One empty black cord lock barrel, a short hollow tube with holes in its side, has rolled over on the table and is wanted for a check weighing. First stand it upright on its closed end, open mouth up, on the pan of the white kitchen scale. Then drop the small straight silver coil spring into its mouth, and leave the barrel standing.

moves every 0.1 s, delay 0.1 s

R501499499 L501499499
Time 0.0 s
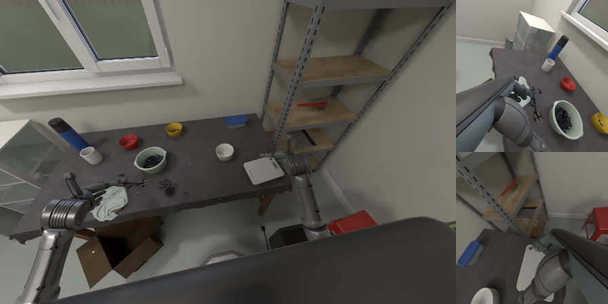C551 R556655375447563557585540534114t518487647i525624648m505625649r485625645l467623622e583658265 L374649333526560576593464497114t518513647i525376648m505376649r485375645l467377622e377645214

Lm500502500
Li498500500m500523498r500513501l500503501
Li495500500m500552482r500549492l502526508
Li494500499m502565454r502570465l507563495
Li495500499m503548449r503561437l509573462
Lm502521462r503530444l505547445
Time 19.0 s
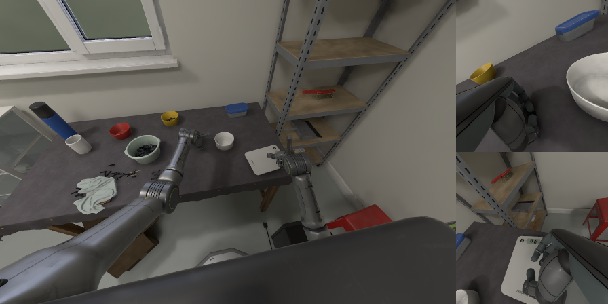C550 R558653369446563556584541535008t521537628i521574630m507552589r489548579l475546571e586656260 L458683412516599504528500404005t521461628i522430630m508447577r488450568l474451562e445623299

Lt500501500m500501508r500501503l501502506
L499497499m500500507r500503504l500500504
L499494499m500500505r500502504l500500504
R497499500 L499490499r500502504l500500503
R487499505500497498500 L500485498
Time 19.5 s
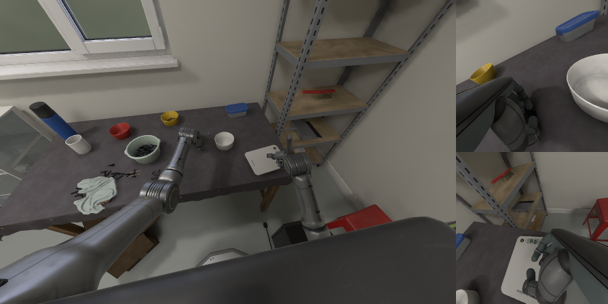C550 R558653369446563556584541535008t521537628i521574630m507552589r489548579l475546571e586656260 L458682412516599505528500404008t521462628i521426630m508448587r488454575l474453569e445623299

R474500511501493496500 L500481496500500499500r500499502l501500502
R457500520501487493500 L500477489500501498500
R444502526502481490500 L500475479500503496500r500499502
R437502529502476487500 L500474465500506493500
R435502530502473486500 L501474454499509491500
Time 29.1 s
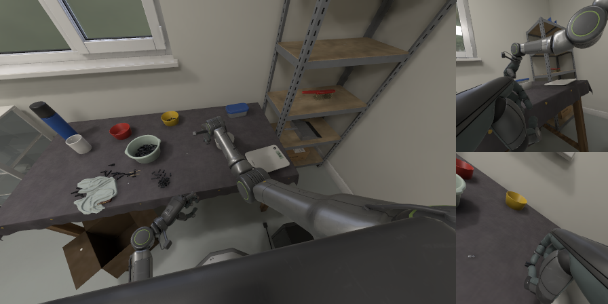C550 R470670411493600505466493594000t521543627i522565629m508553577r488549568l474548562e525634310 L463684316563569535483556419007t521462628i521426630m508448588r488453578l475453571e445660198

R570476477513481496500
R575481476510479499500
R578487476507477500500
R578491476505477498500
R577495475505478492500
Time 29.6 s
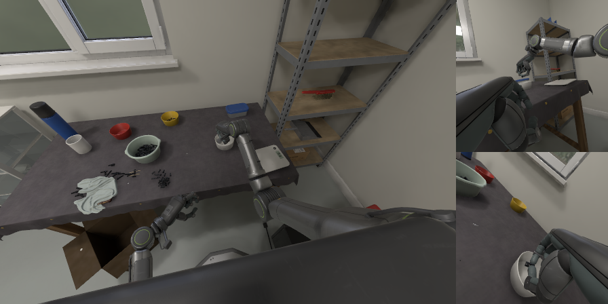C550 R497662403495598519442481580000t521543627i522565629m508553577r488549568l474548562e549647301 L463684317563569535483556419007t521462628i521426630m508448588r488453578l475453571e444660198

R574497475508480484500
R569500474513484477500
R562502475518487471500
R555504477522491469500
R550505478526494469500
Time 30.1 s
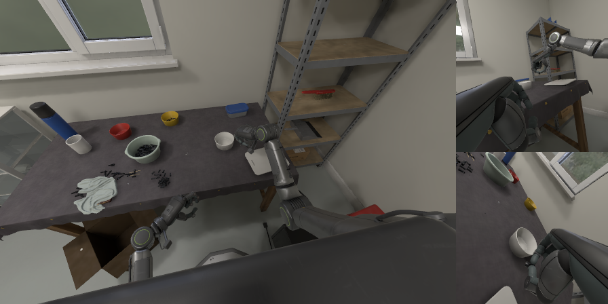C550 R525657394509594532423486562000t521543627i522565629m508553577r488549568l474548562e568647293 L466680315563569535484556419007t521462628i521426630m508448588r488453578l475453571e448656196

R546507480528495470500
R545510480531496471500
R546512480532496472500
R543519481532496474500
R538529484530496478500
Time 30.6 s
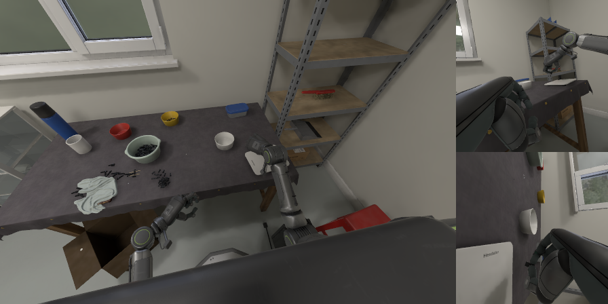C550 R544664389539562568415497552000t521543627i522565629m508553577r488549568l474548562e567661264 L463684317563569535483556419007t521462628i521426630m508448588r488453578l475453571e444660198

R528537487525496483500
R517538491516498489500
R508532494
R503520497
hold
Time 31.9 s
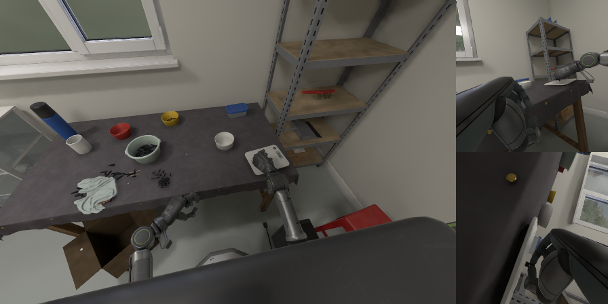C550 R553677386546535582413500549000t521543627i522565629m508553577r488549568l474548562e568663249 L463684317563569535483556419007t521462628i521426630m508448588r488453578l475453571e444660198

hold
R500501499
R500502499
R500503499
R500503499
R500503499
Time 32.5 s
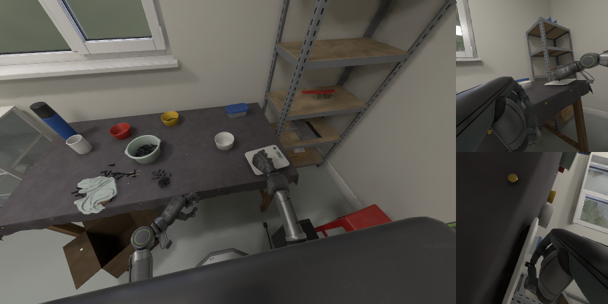C550 R553678386546535582413500549000t521543627i522565629m508553577r488549568l474548562e568663249 L463684317563569535483556419007t521462628i521426630m508448588r488453578l475453571e444660198

hold
hold
hold
hold
hold
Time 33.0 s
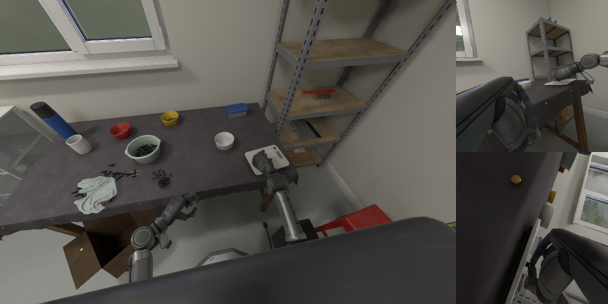C550 R553679386546535582413500549000t520543627i522565629m508553577r488549568l474548562e568663248 L463684317563569535483556419007t521462628i521426630m508448588r488453578l475453571e444660198

Rt501502499r500501500
Rt500501500i500499500
Rt500499500i500501500r500499500
Rr500499500
Rt500499500i500501500
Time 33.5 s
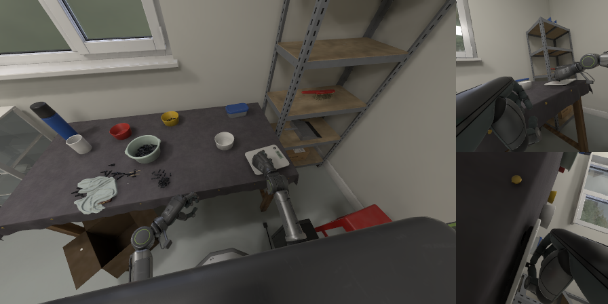C550 R553679386546535582413500549000t520543627i522566630m508553577r488549569l474548563e568663248 L463684317563569535483556419007t521462628i521426630m508448588r488453578l475453571e444660198

Rt500498500i500502500
Rt500496500i499505500m500499502r500500502l500499502
Rt500494500i499507500m500499506r500499505
Rt500496501i499506500m500500507l501497504
Rm500500507r500498504l501498504
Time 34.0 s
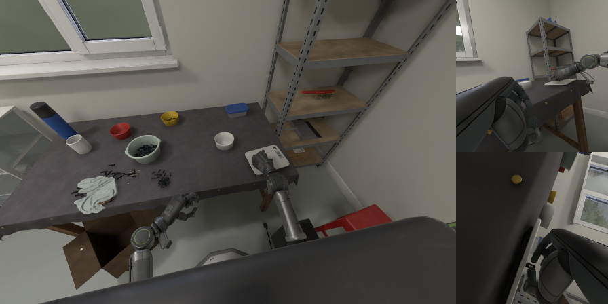C550 R553679386546535582413500549007t520537627i521573630m508552582r488548573l474547565e568663248 L463684317563569535483556419007t521462628i521426630m508448588r488453578l475453571e444660198

R499499499m500500503r500499503
R498497497m500500503l501500502
R497495495m500500503r500500502l501500502
R496490492r500500502l500500502
R495486490
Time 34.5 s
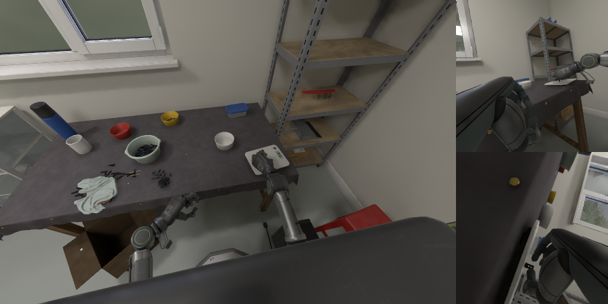C550 R552678385546535582413500549008t520537628i521574630m508552587r488547577l475545569e567663247 L463684317563569535483556419007t521462628i521426630m508448588r488453578l475453571e444660198

R495479490r500501502l500501501
R495476491500500501500t500501500i500498500m500500501l500501501
R495478495495500504500t500501499i500499499
R494485499488499508500t501503499i501497499m500500498r500501498l500501499
R490490502479499513500t500502500i500499500m499500500r500500501l501500500
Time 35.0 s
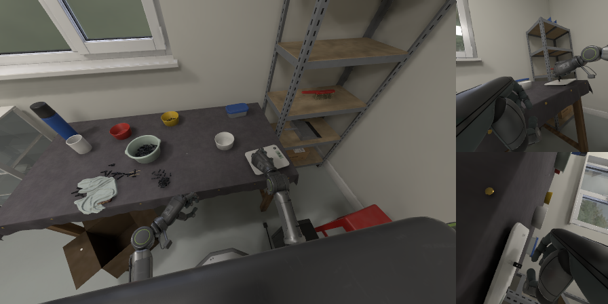C550 R550671382544540580413499549007t520538628i521573629m508552588r488548578l474546570e566663247 L463684317563569535483556419007t521462628i521426630m508448588r488453578l475453571e444660198

R487492504473498517500t500501500i500499500r500500499
R483492506469498520500t500502499i500497499m500500497r500500497l501500498
R481493507467497522500t500499500i500500501m500500501r500500501l500500501
R477493508466497524500t500501500i500498500m500501500r500500501l500501500
R473494509466497525500t500500501i500501501m500500503l500500502
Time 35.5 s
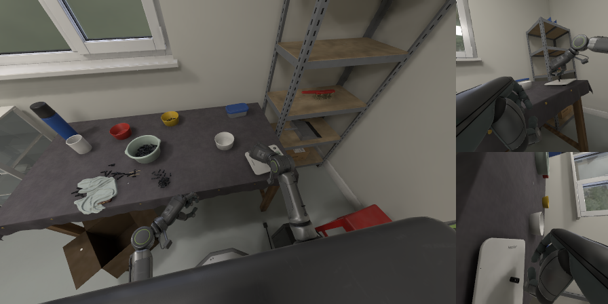C550 R543670384527577558412495547004t521539627i521572630m507551587r488548578l475546570e575660269 L463684317563569535483556419007t521462628i521426630m508448588r488453578l475453571e444660198

R465494511466497527500
R456495512468498527500
R444496513474499524500
R433497513481501519500
R425499512489504512500
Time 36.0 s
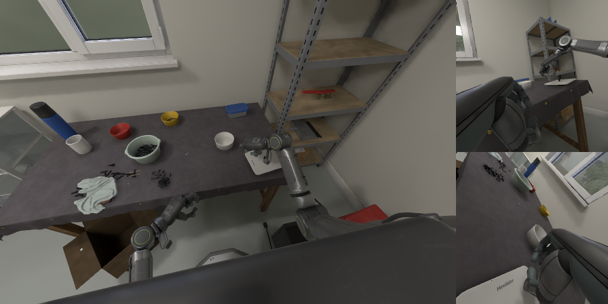C550 R529666385499597526413486548004t521540628i522572630m507551588r488548578l475546571e581649288 L466680315563570535484556419007t521462628i521426630m508448588r488453578l475453571e448656196

R421500511496506505500
R419501511499507500500
R419501511500507496500
R419502512498507495500
R419503512495506495500
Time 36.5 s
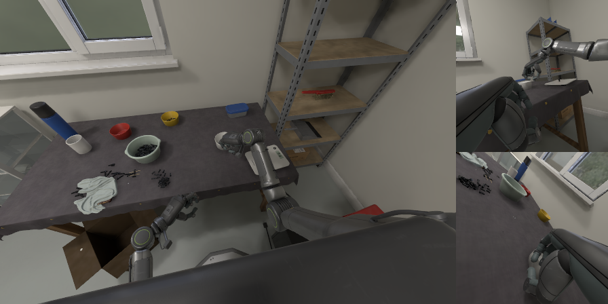C550 R496671391496598519418486556004t521540628i522572630m507551588r488548578l475546571e552650295 L463684317563569535483556419007t521462628i521426630m508448588r488453578l475453571e444660198

R419504512493505497500
R421506512491504499500
R424508512490503500500
R427510512489502502500
R434512511490502503500
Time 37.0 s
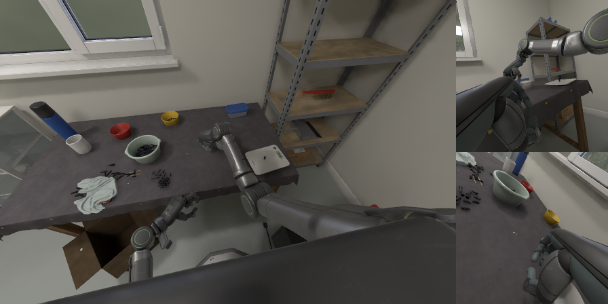C550 R463674396500600505422497562004t521540628i522572630m507551588r488548578l475546571e524635307 L463684317563569535483556419007t521462628i521426630m508448588r488453578l475453571e445660198

R441514510491502504500
R449515509493501504500
R459517508496501503500
R468517506
R481513503
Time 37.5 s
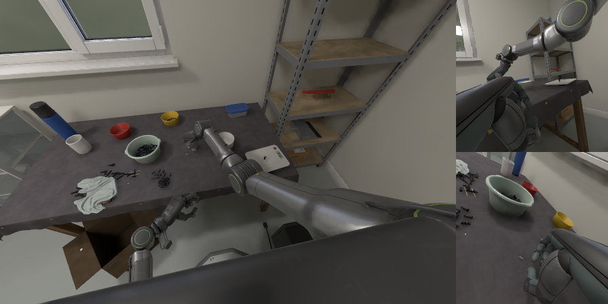C550 R442681399497600495423501564004t521540628i522572630m507551588r488548578l475546571e514619319 L463684316563569535483556419007t521462628i521426630m508448588r488453578l475453571e445660198

hold
hold
R501499499500500501500
R501499499
hold
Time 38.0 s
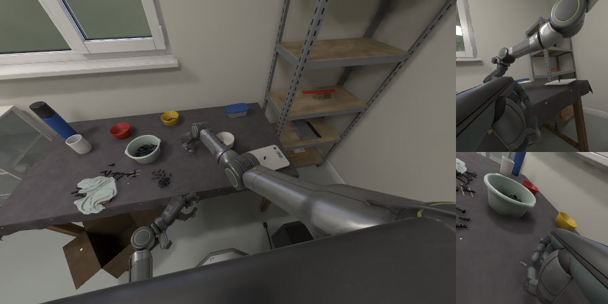C550 R440683400496600495423500564004t521540628i522572630m507551588r488548578l475546571e512616320 L463684316563569535483556419007t521462628i521426630m508448588r488453578l475453571e445660198

hold
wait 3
R502498499
R503498499
hold
hold
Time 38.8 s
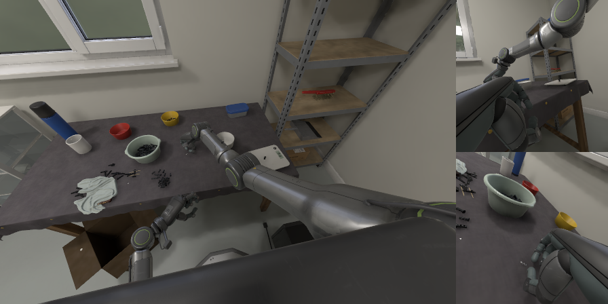C550 R440683400496600495423500564004t521540628i522572630m507551588r488548578l475546571e513616320 L463684316563569535483556419007t521462628i521426630m508448588r488453578l475453571e445660198

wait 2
R500500498
R499501498500499500500
R497502497500498500500
R496502497
R496503497500498500500
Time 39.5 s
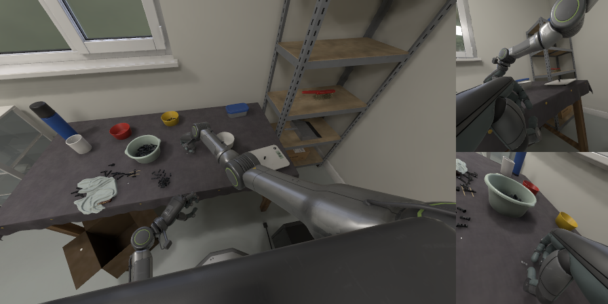C550 R439683400496600495422500563004t521540628i522572630m507551588r488548578l475546571e512615321 L463684316563569535483556419007t521462628i521426630m508448588r488453578l475453571e445660198

R496503497500498500500
R496504497500498500500
R496504498
R497504498
R499504498
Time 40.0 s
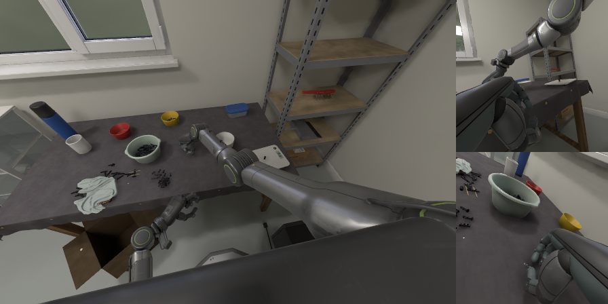C550 R437685399496600494421500561004t521540628i522572630m507551588r488548578l475546571e511613322 L463684316563569535483556419007t521462628i521426630m508448588r488453578l475453571e445660198

R500505498
R501505498
R501505499
R501505499
R501498498
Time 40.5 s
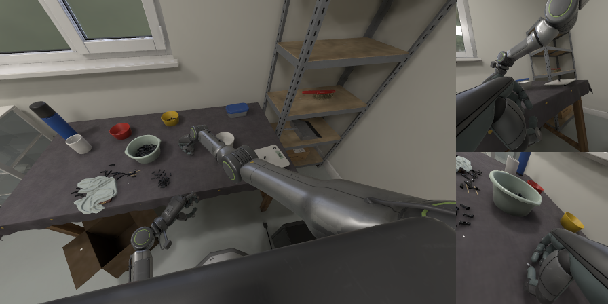C550 R437688399496600494421500561004t521540628i522572630m507551588r488548578l475546571e510610323 L463684316563569535483556419007t521462628i521426630m508448588r488453578l475453571e445660198

R502498498
hold
Ri499501500
hold
hold
hold
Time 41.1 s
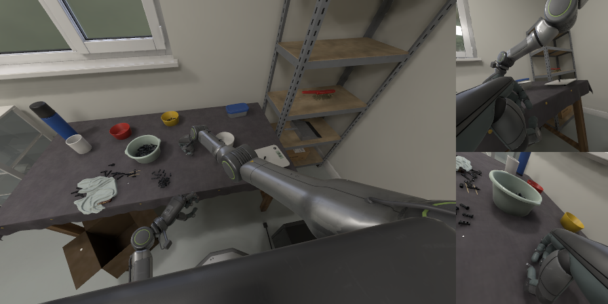C550 R437688399496600494421500561004t521540628i521572629m508551588r488548578l475546571e510610324 L463684316563569535483556419007t521462628i521426630m508448588r488453578l475453571e445660198

Rt500504500i500496500
R501499498t500505500
Ri501495500
R501500498t500503500i501495500
Rt500503500i501495500
Rt500503500i500496500
Rt500503500i500496500
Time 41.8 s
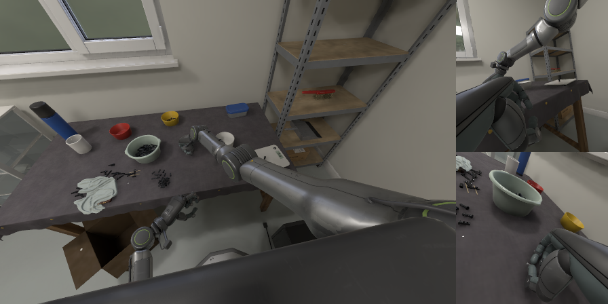C550 R436688399496600495421500561000t521546628i523565629m508551588r488548578l475546571e509609324 L463684316563569535483556419007t521462628i521426630m508448588r488453578l475453571e445660198

Rt500499500i499500500
Rt500501499i500498499m500500499r500500499l500500499
Rt501502498i501497498m500500496r500500496l500500497
R503499498l501500497
Rt500503499m500500496r500500496l501501497
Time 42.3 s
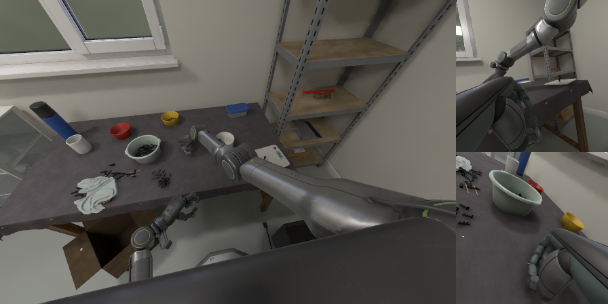C550 R436688399496600495421500561000t521547627i523564629m508551586r488548576l475547569e509609324 L463684316563569535483556419007t521462628i521426630m508448588r488453578l475453571e445660198

Rm500500496r500500497l501501497
Rm500500496r500500497
Rm500500496r500500497l500500497
Rm500500496r500501497l500500497
hold
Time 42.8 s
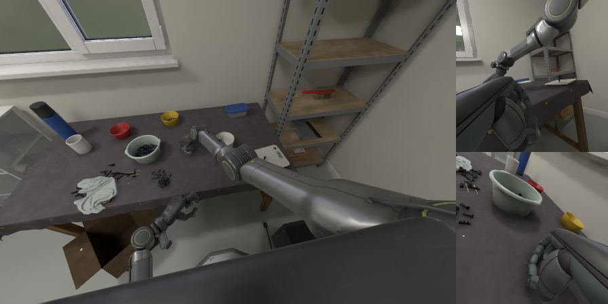C550 R437688399496600494421500561000t520547627i523564629m508552580r489548572l475547565e510610324 L463684316563569535483556419007t521462628i521426630m508448588r488453578l475453571e445660198

hold
R501496498t501502499m500501498r499501498l500501499
R501493498
R501489498
R501486499
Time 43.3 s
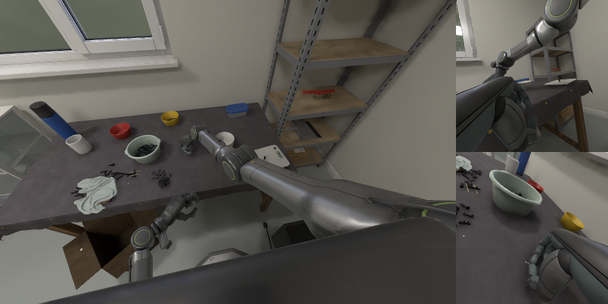C550 R437687399496600494421500561000t521547627i523564629m508553576r488549569l474548562e510611323 L463684316563569535483556419007t521462628i521426630m508448588r488453578l475453571e445660198

R501484499i500498499m500500501r500501500
R501485499t500501500i500499500m500500503r500500502l501500501
R501488498l501500502
Ri500499500m500500503r500500502
Rr500500502
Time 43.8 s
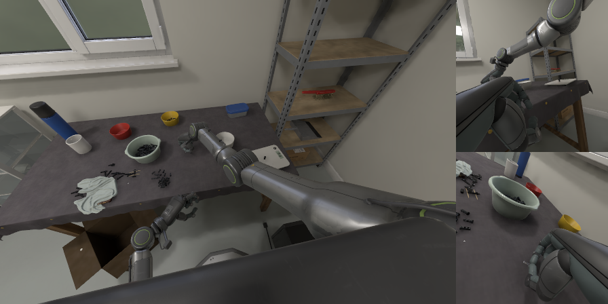C550 R437682399496600495421500561000t521547628i523563629m508552579r488549570l475548564e511613321 L463684316563569535483556419007t521462628i521426630m508448588r488453578l475453571e445660198

Rt500501499i500498499l500499501
Rt500502499m500500501
hold
Rt500502499i500498499m500500499r500500499l501501499
Rt500502499r500501498
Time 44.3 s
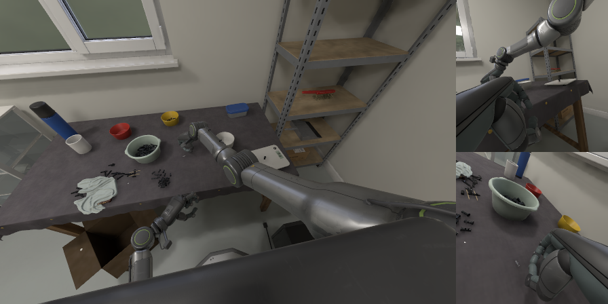C550 R437682399496600494421500561000t521548627i522563629m508552580r488549572l474547565e511613321 L463684316563569535483556419007t521462628i521426630m508448588r488453578l475453571e445660198

Rt500503499i500497499m500500498r500501497l500501498
Rt500501500i500499500m500500499r500500499l500500499
Rm500500501r500500501l500500501
Rr500499502
Ri500498499m500500502l501500502
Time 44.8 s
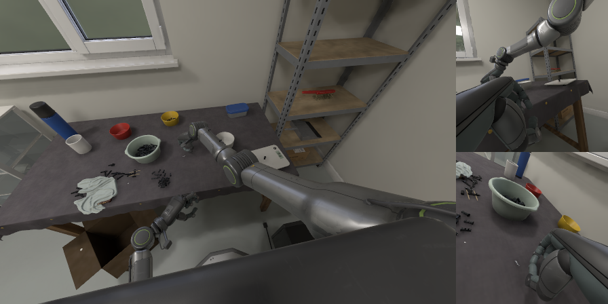C550 R437682399496600494421500561000t521548628i522563630m508552580r488549571l474548564e511613321 L463684316563569535483556419007t521462628i521426630m508448588r488453578l475453571e445660198

R504497499501499500500i500499499l501499501 L500497501t500498501i500502500
R511490498501498501500t500498500i500502500m500500503r500500502l500499502 L497489507t500499500i500502499
R522483497500495502500t500494500i499507500m500500506r500498504l501498503 L493479516t499500500i500501500
R537477496500491503500t500492501i499509500m499500506r500497504l501498504 L487470529499499501500i500501500
R551474495500487505500t500494500m499500506r500498504 L482466541498497502500t500498499i500503499m500500499r500499499l500500499
R562475495500482506500m500500503l500500502 L477467552495494504500t500499500i500501500m500500501r500500501l500501500
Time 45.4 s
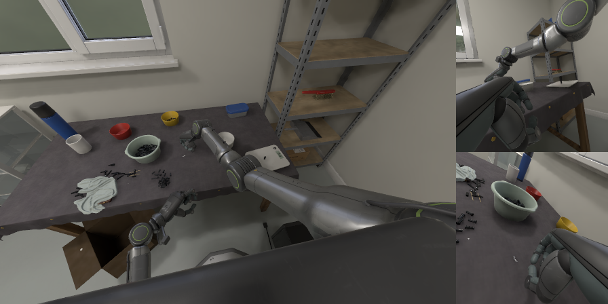C550 R443677398494600495417498556002t520542628i522570629m507552586r488547576l475546568e518622318 L461678322563570535484555418006t520462628i521427630m508448588r488453578l475453571e439662204

R569477494499479507500r500501502l500500502 L474471559493492505500i500499500l500501500
R572480494499476508500 L473478563491489507500t500500501i500499501r500500501l500500501
R573482494499475508500r500501501l500501501 L472484565489486509500
R574485494499474509500 L472489567486482511500
R574486494499474509500 L472493567483479513500
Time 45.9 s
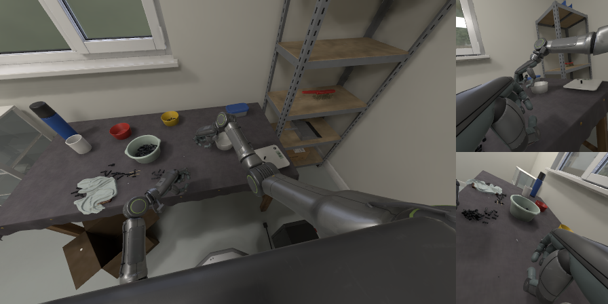C550 R469669396486599493405489531004t520540628i521572629m508552588r488547578l475546571e540630321 L450670345553578533490545411005t521461628i521428630m508449589r488452579l474454571e429663228

R575488494499474509500 L472497567481476515500
R574488494499476508500 L473502567479474516500
R573489495499478507500 L474506565478473517500
R568490495498482506500 L475511563477473517500
R558492495498487504500 L477518559478473517500
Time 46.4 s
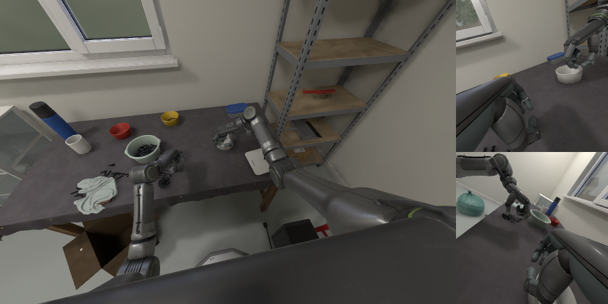C550 R497664394479597488402479499004t520540628i521572629m508552588r488548578l475547571e561627326 L438671371529593522513519403005t521461628i521428630m508449589r488452579l474454571e431656258

R545493496499492503500 L479524553480475516500
R528496497 L483527542484481514500
L487526529489487510500
R504498498499499500500 L493518516494493506500
hold
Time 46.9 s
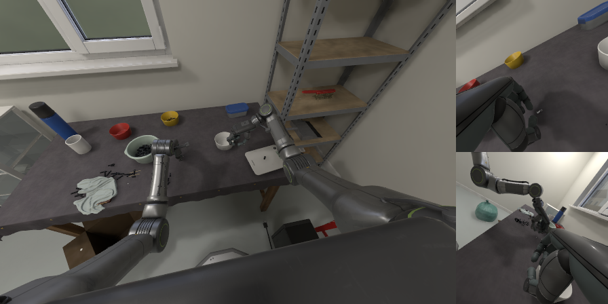C550 R513658391477596485404475490004t520540628i521572629m508552588r488548578l475547571e571622326 L432676386508600504538500408005t521461628i521428630m508449589r488452579l474454571e437642276

hold
hold
hold
hold
hold
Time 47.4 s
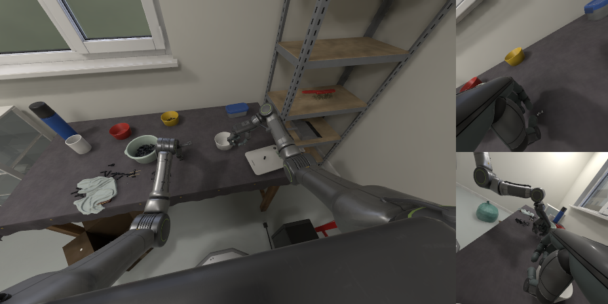C550 R514658391477596484404475489004t520540628i521572629m508552588r488548578l475547571e571621327 L432678388506600503540500408005t521461628i521428630m508449589r488452579l474454571e437641277

hold
R499499499 L499500499
R498499499
L498500499
hold
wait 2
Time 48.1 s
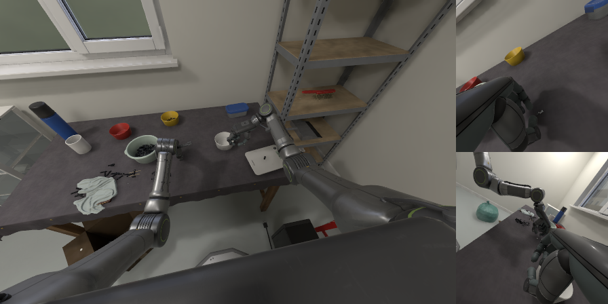C550 R513658391477596484404475489004t520540628i521572629m508552588r488548578l475547571e571621327 L431678387506600503540500408005t521461628i521428630m508449589r488452579l474454571e437641277

hold
L501499499
L502501501
L503502502
L504503503
L504503503
L504504503
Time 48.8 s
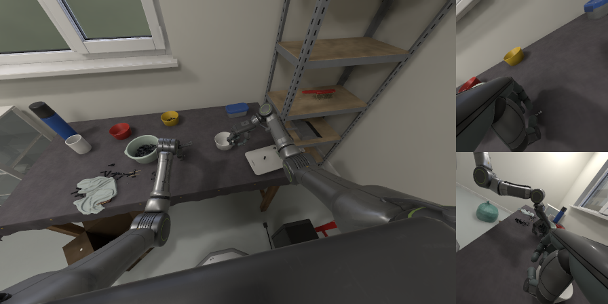C550 R513658391477596484404475489004t520540628i521572629m508552588r488548578l475547571e571621327 L432679388506600503540500408005t521461628i521428630m508449589r488452579l474454571e438641278

L503504503
L503504502
L502504502
L502505501
L501506500
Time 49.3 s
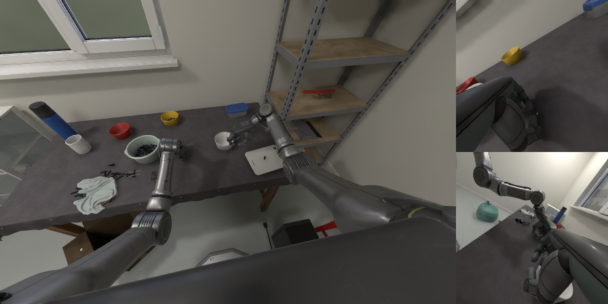C550 R513658391477596484404475489004t520540628i521572629m508552588r488548578l475547571e571621327 L434681390506600503540500408005t521461628i521428630m508449589r488452579l474454571e438640279

L500506500
L500506499
L500506499
hold
L500499499
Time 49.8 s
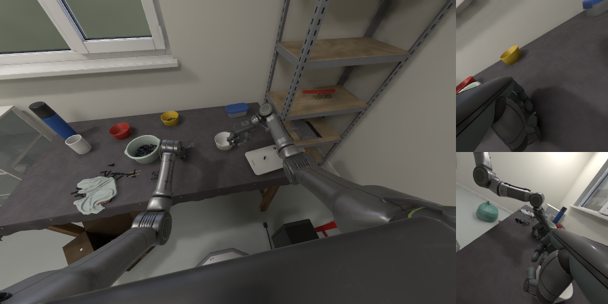C550 R513658391477596484404475489004t520540628i521572629m508552588r488548578l475547571e571621327 L434683390506600503540500408005t521460628i522428630m508449589r488452579l474454571e439641279

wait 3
Li499500500
hold
Lt500499500i500501500
Lt500496500i500504500
L499500499t500495500i501505500
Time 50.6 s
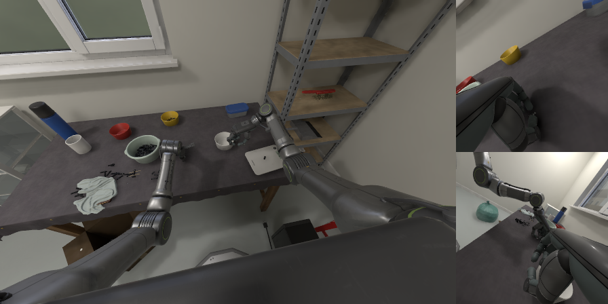C550 R513658391477596484404475489004t520540628i521572629m508552588r488548578l475547571e571621327 L434683390506600503540500408004t521460628i521428630m508449589r488452579l474454571e439640279

Li501505500
L499501498t500496500i501505500
Li500505500
L500501498t500497500i500505500
L500501499t500497500
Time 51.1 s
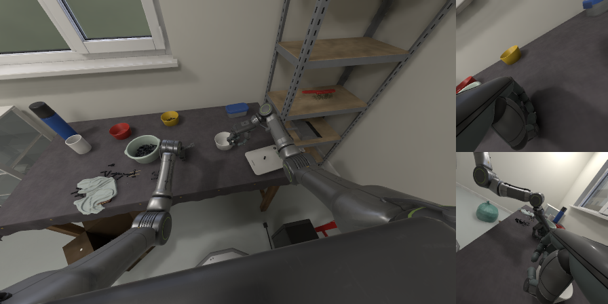C550 R513658391477596484404475489004t520540628i521572629m508552588r488548578l475547571e571621327 L434683390506600503540500408000t521454628i522435630m508449589r488452579l474454571e438641278

Lt500500499i500501499l501500499
Lt501498498i501503498m500500497r500500497l501500497
Lm500500496r500500496
Lt500497499l501500497
Lm500500496r500500496l501500497
